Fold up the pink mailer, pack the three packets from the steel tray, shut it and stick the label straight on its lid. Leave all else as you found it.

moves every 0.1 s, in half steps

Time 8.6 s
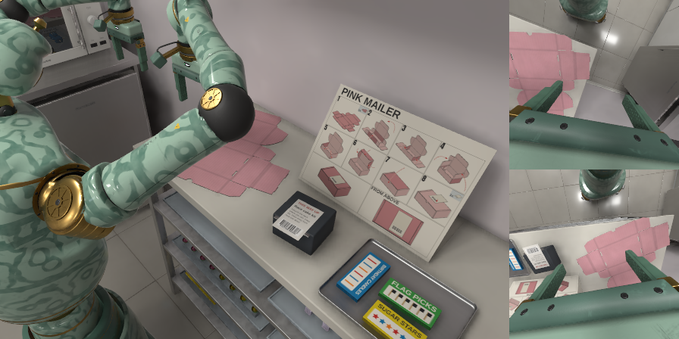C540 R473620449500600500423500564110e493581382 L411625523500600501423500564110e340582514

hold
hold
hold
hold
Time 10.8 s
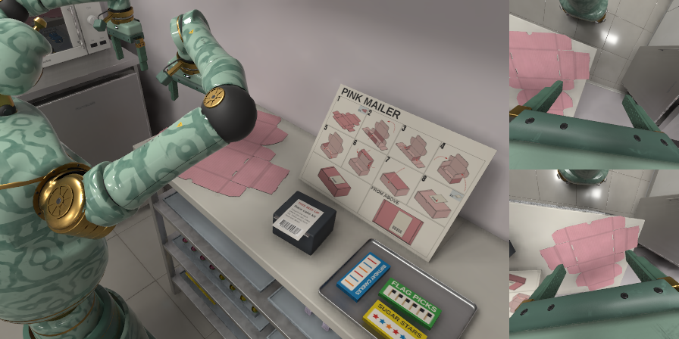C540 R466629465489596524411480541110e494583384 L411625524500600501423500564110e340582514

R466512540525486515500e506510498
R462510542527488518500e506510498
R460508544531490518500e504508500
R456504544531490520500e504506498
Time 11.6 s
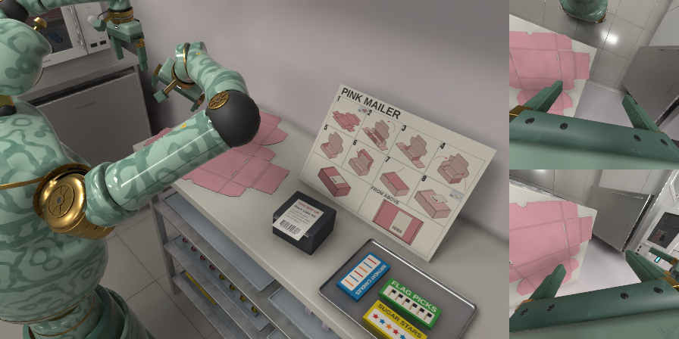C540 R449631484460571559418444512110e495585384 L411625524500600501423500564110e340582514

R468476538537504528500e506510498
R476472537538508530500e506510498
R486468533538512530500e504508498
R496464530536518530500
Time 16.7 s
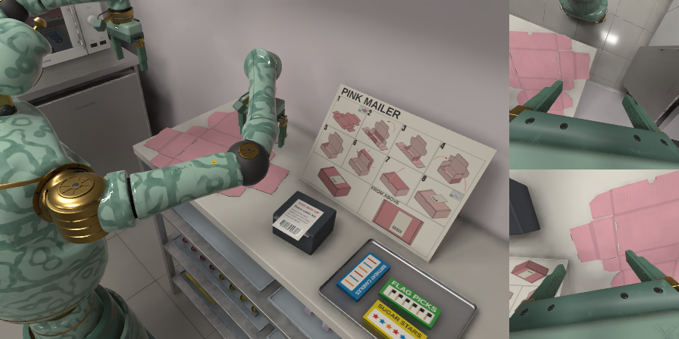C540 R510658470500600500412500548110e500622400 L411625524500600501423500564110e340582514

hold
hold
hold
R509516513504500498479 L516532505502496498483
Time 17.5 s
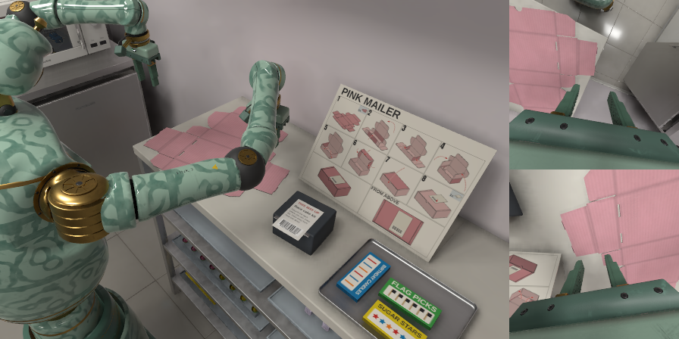C540 R514667477504600506412500548039e498629404 L420642527503600505419499559053e346590518

R528550540512500493470 L547592517510492493479
R530552542512500493500 L549592517510492493500
R526552541512500493493 L551592517508490492480
R522552535510502495500 L549592517508490492500
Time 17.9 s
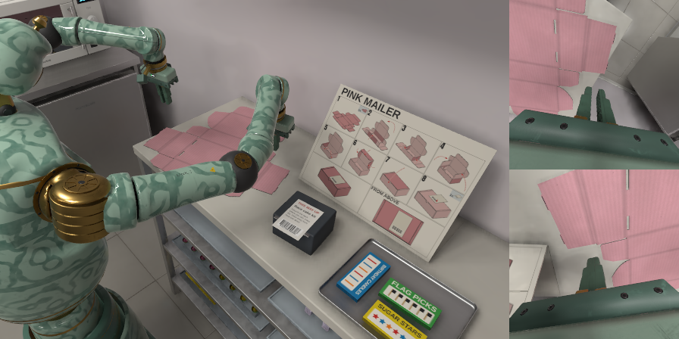C540 R521680486508598515412500548000e494635409 L431665531507599513415499553012e355601520

R518552529508502496500 L547592517510492493489
R513548521 L543590518508492492500
R509540515 L537588520506494494500
R505532510 L525574519
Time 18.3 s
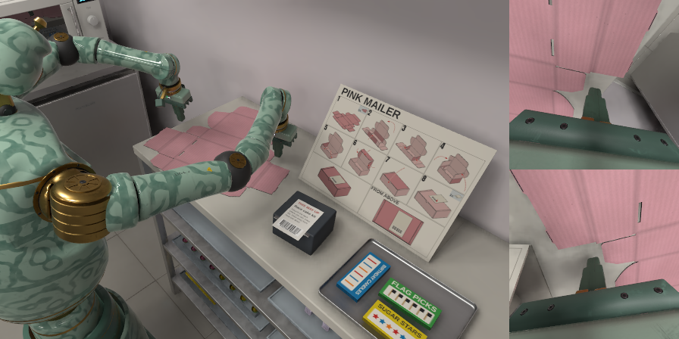C540 R523689491509598517413499549000e491639414 L440684536509598518412499548000e364612520

R502526506 L513556517
R500520502 L505538510
R498514500 L502528502
L500514500
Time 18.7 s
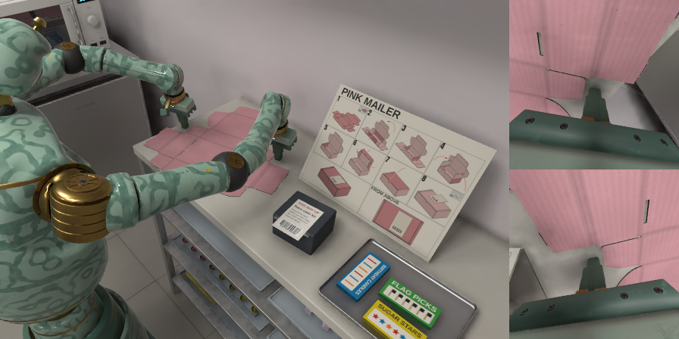C540 R524693491510598518413500549000e489640415 L441691538510598518412500548000e367619519

R500506498
hold
hold
R496502502 L506502498
R492500506 L512500495500500500500
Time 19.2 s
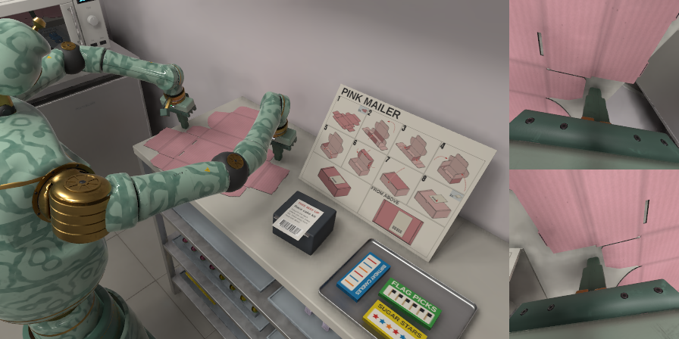C540 R523693491510598518413500549000e489641415 L442691537510598518412500548000e367619519

R487500509 L516498493
R485500509 L514498495
R486496501500502500500 L506496498500502500500
R484494493500504500500 L500492502500504500500
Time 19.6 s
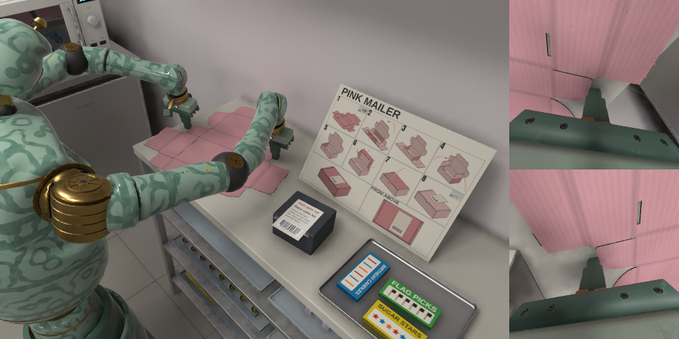C540 R522693492511598517413501549000e489641416 L444691537510598518413499549000e369619518

R483490489502506500500 L498490500500506498500
R481488489502506502500 L498488502500508498500
R477488487500508502500 L498488502500508498500
R475488485500508502500 L498486504500508498500
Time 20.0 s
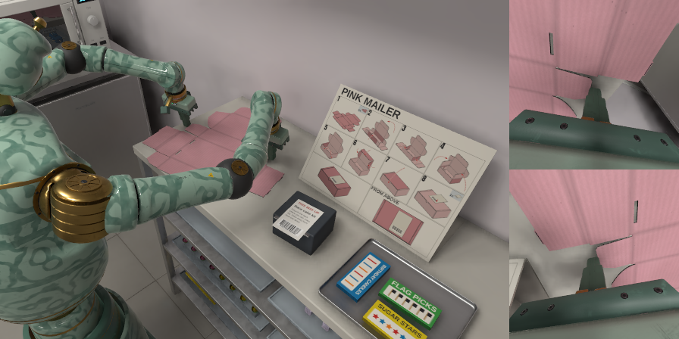C540 R518691489512598517416501554000e492642411 L443689538511598518416499554000e367619519

R475488485500510502500 L498486504498510498500
R473486484502510502500 L500484502498510500500
R471484482500510502500 L500484502500512500500
R469484482500510502500 L500484500500512500500
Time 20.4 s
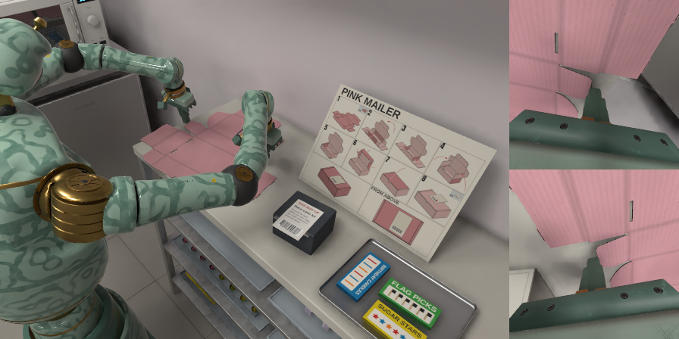C540 R512688485513598516420501561000e494643406 L443686539512598517420499560000e366618519

R467484484500510502500 L500484500500512498500
R465484484500512502500 L500482498500510498500
R463484484500512502500 L500482498498512500500
R461484484500512502500 L502484496498512500500
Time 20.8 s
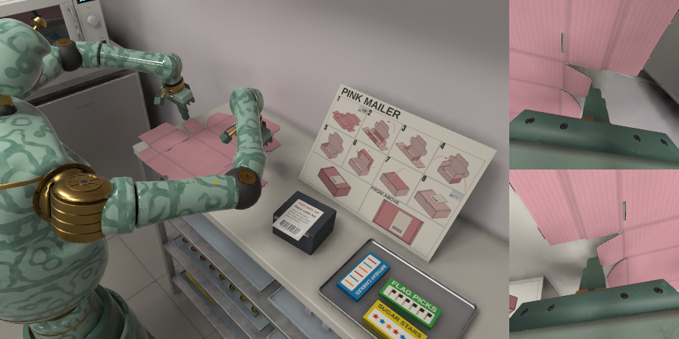C540 R506685482514598515425501566000e496642403 L443683539513598516425499566000e365617520

R459484486500512502500 L502484494500512498500
R459484490500512502500 L504482492500512498500
R466482500 L511480487
R473480513 L517480481e514482493
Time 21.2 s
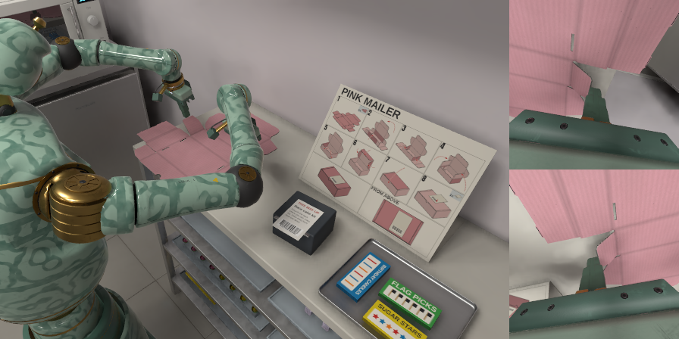C540 R498681481515598514431500572000e497639402 L444679538515598515430500571000e364616520

R477482521502500502500 L519482477498502500500
R475486523504500504500 L521484475496502498500
R475490525508500508500 L523490473490500491500
R473494527511500513500 L525496473487500487500
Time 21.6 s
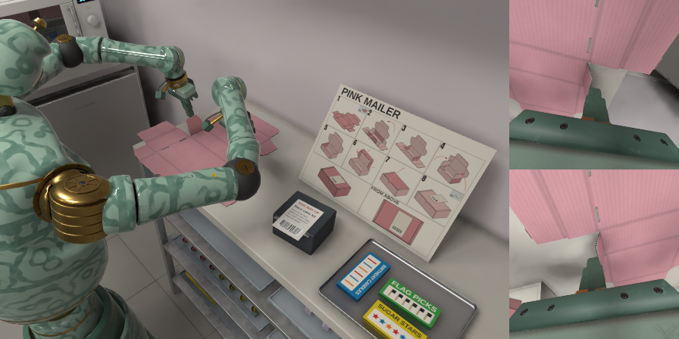C540 R494678486511598518431495572000e496638406 L449676533519598511430505572000e367613518

R473500527513500513500 L526502471485500485500
R475506527515500515500 L526506471485500485500
R475514527515500515500 L525514473485500487500
R477518525515500515500 L523518473485500487500
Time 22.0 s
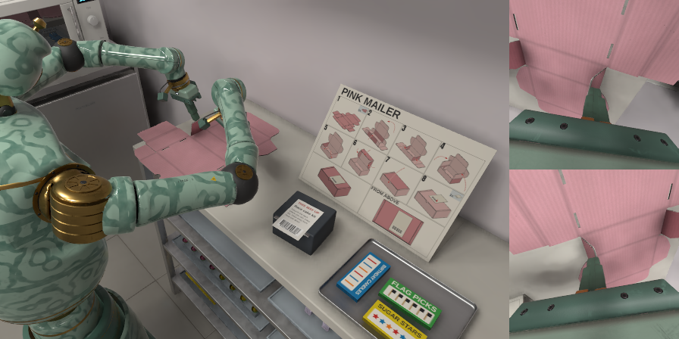C540 R488678492501596529432480571000e495641406 L454677527529596500432521570000e367617519

R477526523513500515500 L523524475485500485500
R479530521513500515500 L519530479487500487500
R483536517513500513500 L517534483487500489500
R487536515511500511500 L517532483487500487500
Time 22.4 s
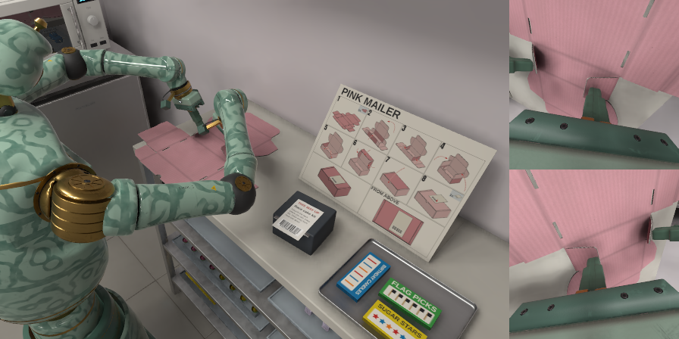C540 R484685496492592539435466568000e493648405 L459683522538592490435535567000e366623519

R487528511508500506500 L513526485
R490524507 L507524488
R494518506 L504518492
R496514502 L502514496
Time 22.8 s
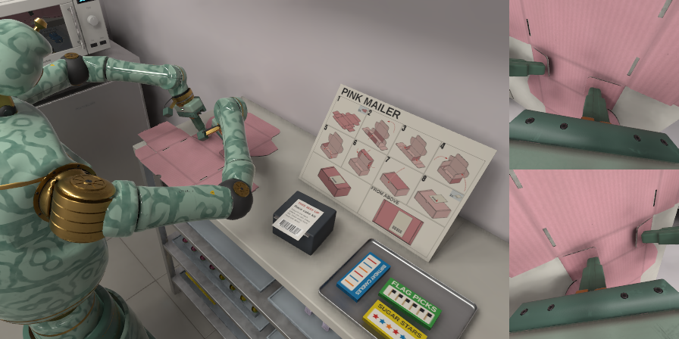C540 R482689498490591541436463567000e492652405 L461688520540591488435537567000e367628519

R498508502 L500508498
R496498496 L498500498
R491474479496500498500 L490482495500502508500
R482454461492498494500 L482466491497504514510
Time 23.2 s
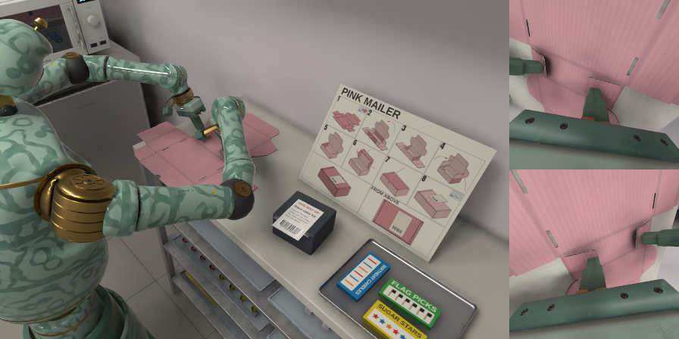C540 R480687496491592539435465567000e492652404 L460686520537592488435535567000e367627519

R467458440490498491500 L475462483497506518507
R454474429491498489500 L467470474497506522500
R446486423489498489500 L462486468497506524506
R444492423488498491500 L460498468497506522536
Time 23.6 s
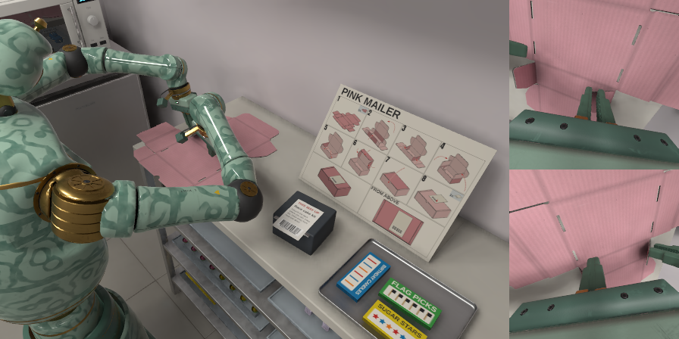C540 R472682483497594534432473568000e497647398 L454681515524596485433528569010e368621518

R442498425491498489500 L465504476503504520500e506480496
R438502428493498486500 L475506489509502519536e510478493
R435510434495496480500 L480510497515500517500e515482491
R433516440497494474500 L480512503517500517540e519482489
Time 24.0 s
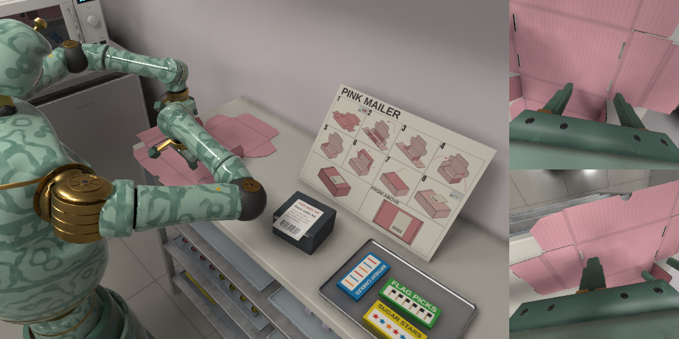C540 R457683466509595530428486568000e499643396 L447684512509599492431512571090e370617517

R433518444500494472500 L480512507515500517500
R437518446501496474500 L482510507515500515500
R444516455501496478500e479488551 L488506503510500509500
R458512466501496482500
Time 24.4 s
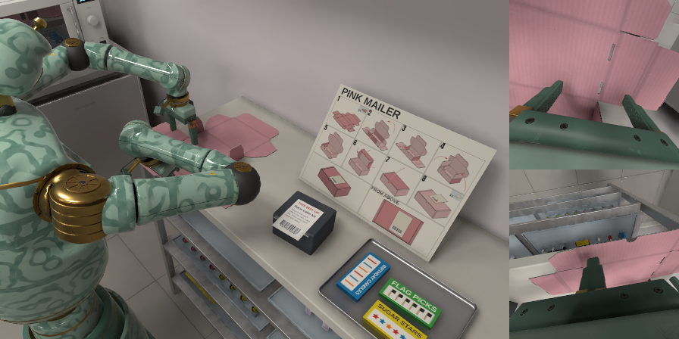C540 R445686456525591532424498565000e496640405 L444685513500600500430500572110e373615516

R477506483
R492502494
hold
L500500500
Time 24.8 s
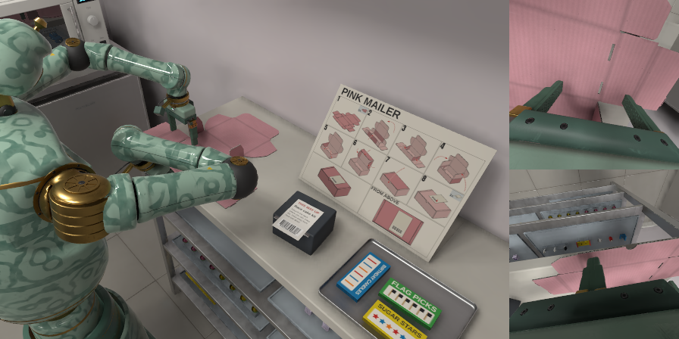C540 R443687455527591532424500565000e494639408 L444685513500600500430500572110e373615516

hold
L498500500500498500500 B500502498
L498498502 B499504494
R498498500 L496498506500496500500 B497507489
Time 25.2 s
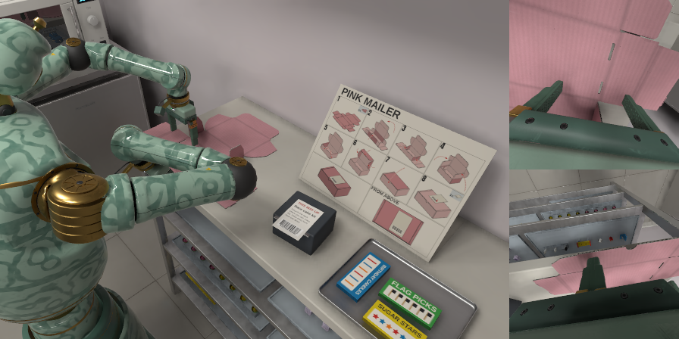C540 R443687454527591532424500565000e494639408 L444686514500600500430500572110e373615516

L496498508500494500500 B496510486
L494498508500492500500 B496512484
L493500510500492500500 B496513482
L495500510500494500500 B496513482
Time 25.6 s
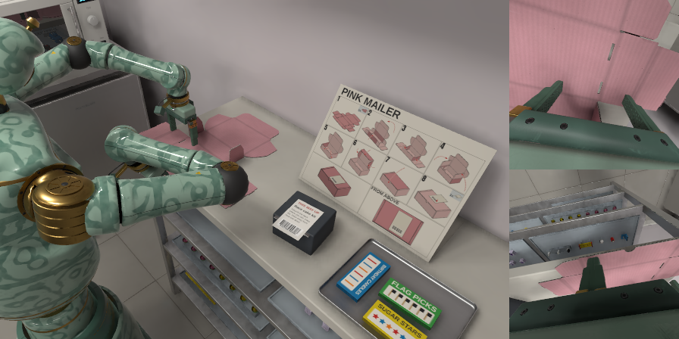C540 R441687453529591530428500569000e490639404 L444686514500600500430500572110e374615518

L496498508502494500500 B496512483
L496498506502494500500 B496511485
L496500504500496500500 B497508488
L498500504 B498505493
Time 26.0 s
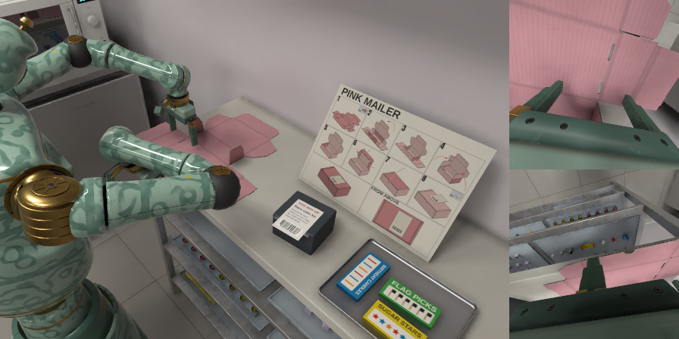C540 R439687451530591529430500572000e485639400 L444685513500600500430500572110e374614520

hold
hold
R500504498 L500502498
R506532494 L498522494
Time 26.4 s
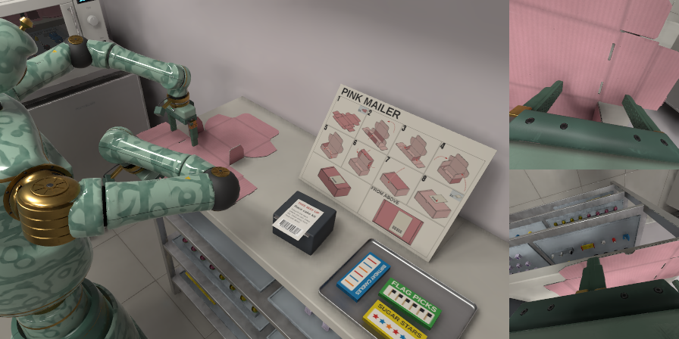C540 R439688451530591529431500572000e485639399 L444686513500600500431500572110e374615520

R516558493 L497542488
R528552506 L497544488
R535528520502500498500 L499532490
R523500517 L498526494
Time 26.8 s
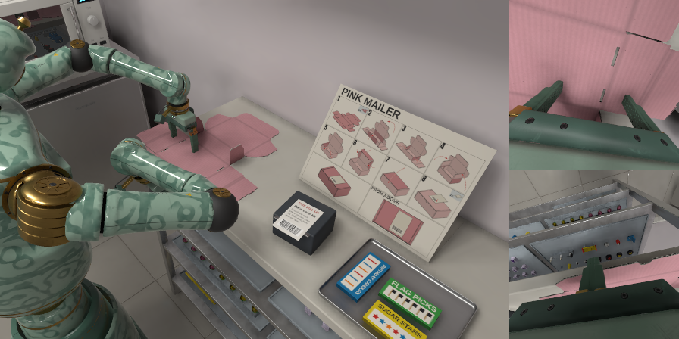C540 R444697452530591529431500572000e485648393 L444691512501600501430500572110e375618520

R515478511
R511466513 L496528494
R513462515
R515460519
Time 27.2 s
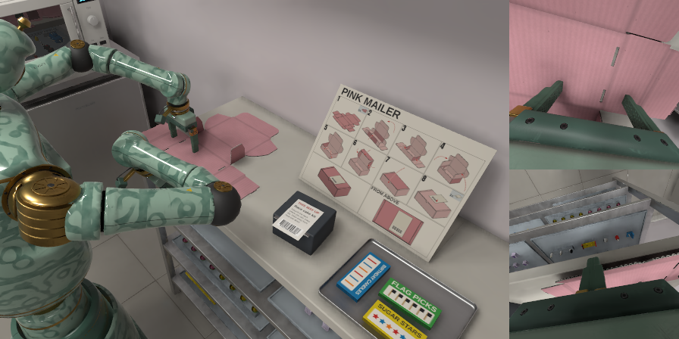C540 R446690453530591529431500572000e486644393 L444691512501600501429500571110e375618520

R521460521
R525464525
R527468527e504486500
R528470530e502490502
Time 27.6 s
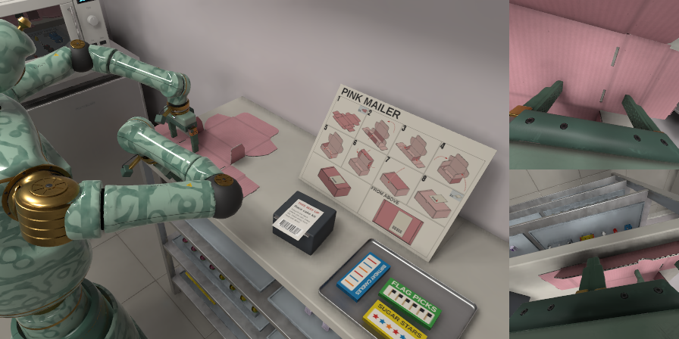C540 R450684458530591529431500572000e487639394 L444691512501600501429500571110e375618520

R530474530
R534480534
R538486536
R538496536
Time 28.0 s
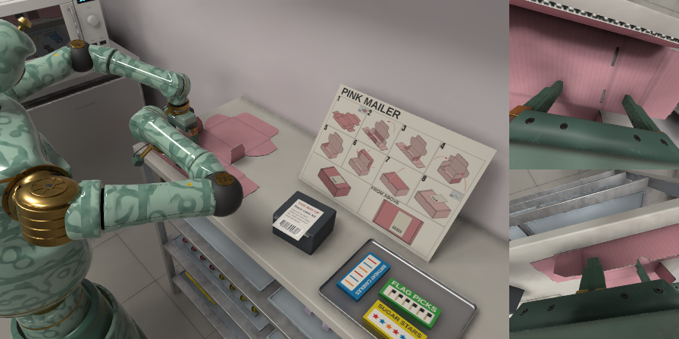C540 R457680464530591529431500572000e487638394 L444691512501600501429500571110e375618520

R536502536500500500500
R534506534494500508500
R534506534485500515500
R530514530483500519500
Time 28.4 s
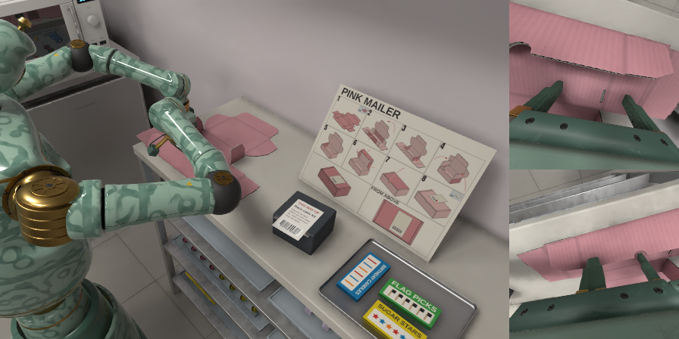C540 R463682470525594523431501572000e486639397 L444691512501600501429500571110e375618520

R523526523485500519500
R517532517489500513500
R517538515494500506500
R515542513
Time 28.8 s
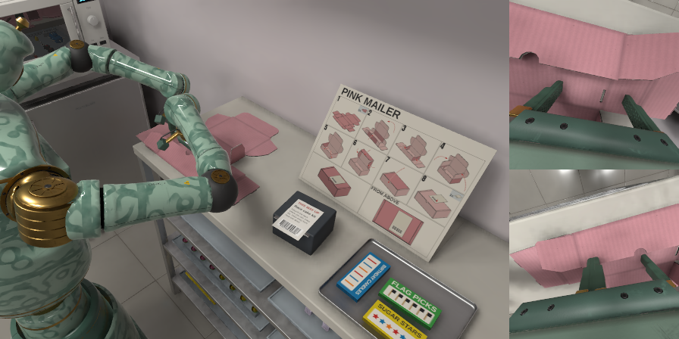C540 R466685473515598515431500572000e485640399 L444691512502600502430500571110e375618520

R513544511
R511544511e492534500
R512542509498500502500
R506532506
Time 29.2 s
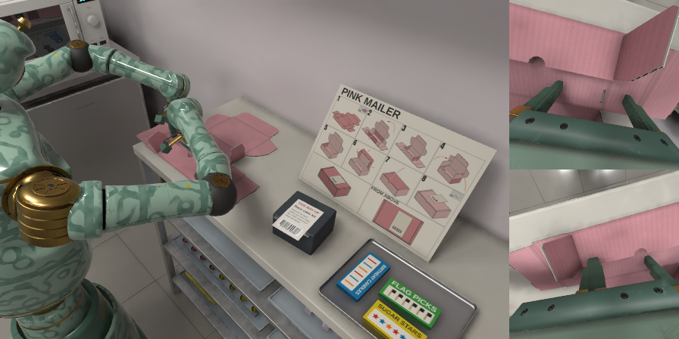C540 R467688474515598515430500572000e484643399 L444691512501600501430500571110e375618520

hold
hold
R504522504
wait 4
R502518502
R496496492
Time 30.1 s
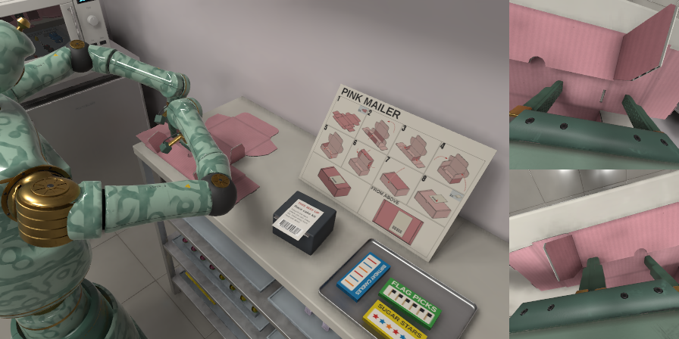C540 R467688474516598515430500572000e484643400 L444691512501600501430500571110e375618520

R485470479
R470458460
R455460447500498500500
R445476441
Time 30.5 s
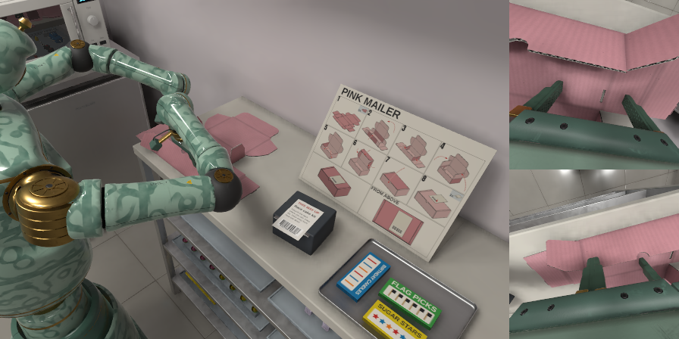C540 R461680467515598515430500571000e487636396 L444691512501600501430500571110e375618520

R443492439498498502500e509484478
R455522437498498502500e508510472
R475546441e506532464
R504554458498498502500
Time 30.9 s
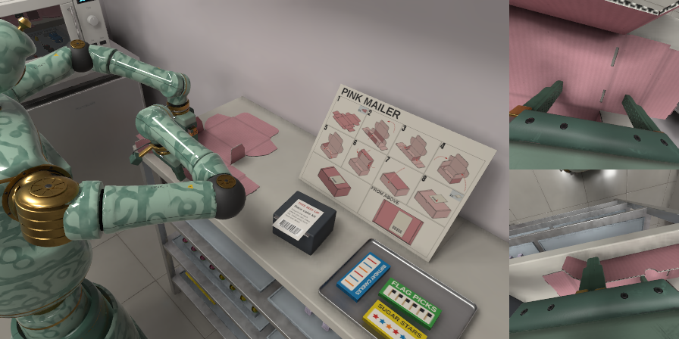C540 R452684454515598516429500571000e489638390 L444691512501600501430500571110e375618520

R527546475
R539528482
R545510484
R550500495
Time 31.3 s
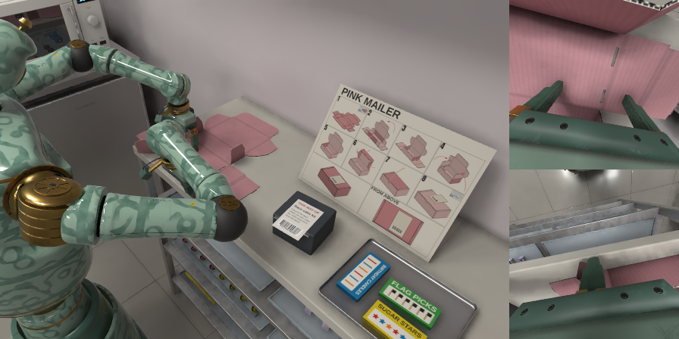C540 R459690449514598515429500570000e490643380 L444691512501600501430500571110e375618520

R554500505
R549502515504500502500
R543502522506498506500
R536500534503498512500
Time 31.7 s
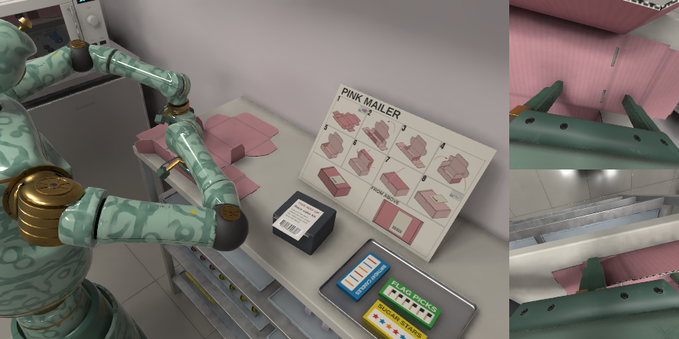C540 R469690451512598517428497570000e490644376 L444691512501600501430500571110e375618520

R528500542501498520500
R515500549497498522500
R503500552495498520500
R491500554493498516500
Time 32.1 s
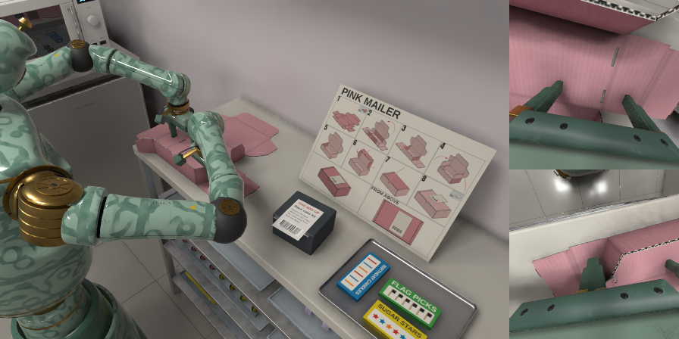C540 R473690461497599515428487569000e489644383 L444691512501600501430500571110e375618520

R481500547491500514500
R474500539489500511500
R468500530489500511500
R465500520
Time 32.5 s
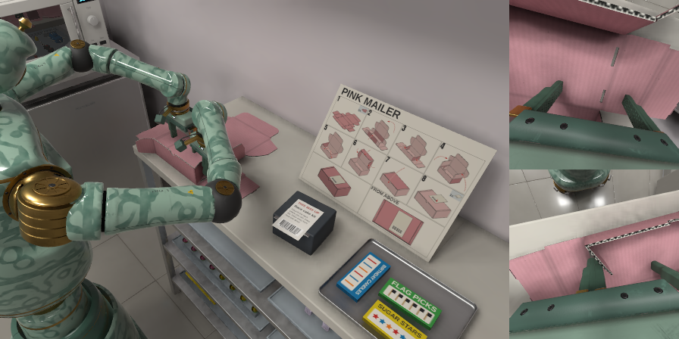C540 R467690470487599507430486570000e486643395 L444691512501600501430500571110e375618520

R461502512498500502500
R462502504e491508512
R466502498
R474502495
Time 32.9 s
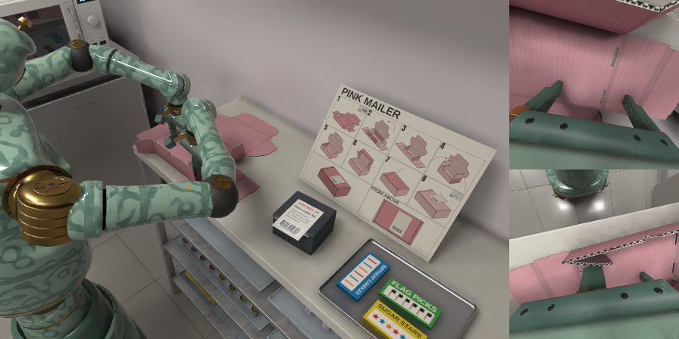C540 R459690471487599506430486570000e484643398 L444691512501600501430500571110e375618520

R482502495
hold
R502500500
R526500505
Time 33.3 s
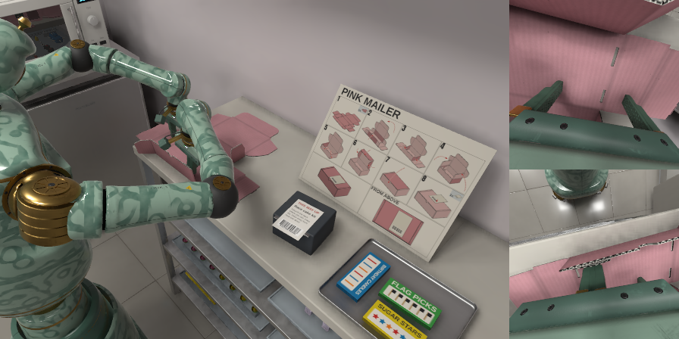C540 R457690470487599506430486570000e484643398 L444691512501600501430500571110e375618520

R548500509 L496524494
R556500499502500498500 L496504494
R557500485506500494500 L496482498498502502460
R550496471507500488500 L495464520496500504460
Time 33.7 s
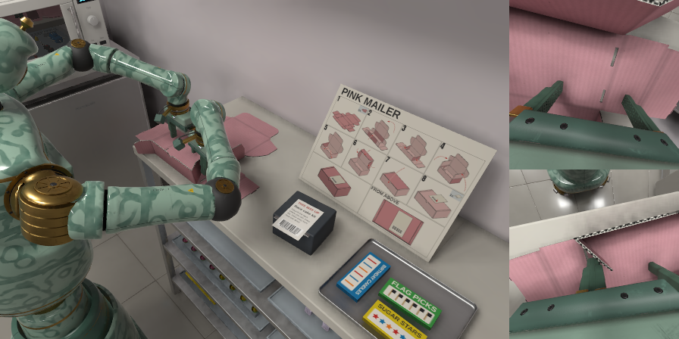C540 R468690469488599508429486569000e486643394 L444690512500600500430500572096e374617520

R540492464505500482512 L498454544494498506460
R538494466505502480500 L515464561494498508478
R542498470505502480540 L536476566494498508477
R546500472503502482500 L543488554494498508500
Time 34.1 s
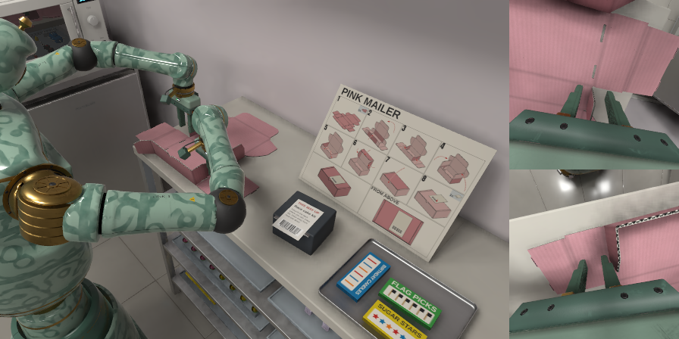C540 R477688462502599512428493569042e489642385 L447682523495600495429500571042e379617517

R543502474503502484538 L540494544496498506500
R537504480503500484500 L523498525
R533504482503500486500e501512478 L508500508500500500500
R521502489
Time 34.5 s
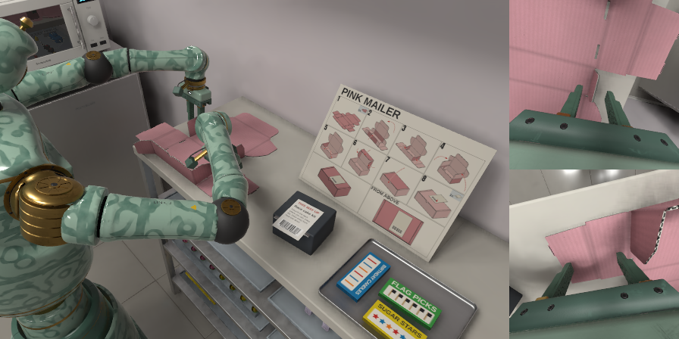C540 R486689458513598515428499570080e490643379 L452681529493599492429500570042e389621508

R508500496500500496500
R500500500
hold
hold
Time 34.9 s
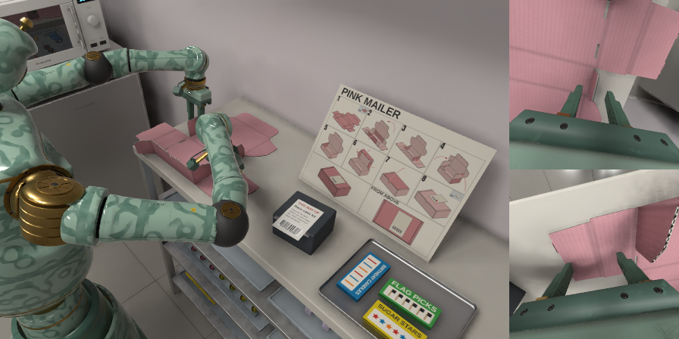C540 R487689457515598515428500570080e490643379 L452681530493599492429500570042e389621508

hold
hold
R498502498
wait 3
R496508498500502500500 L502500494500500500478
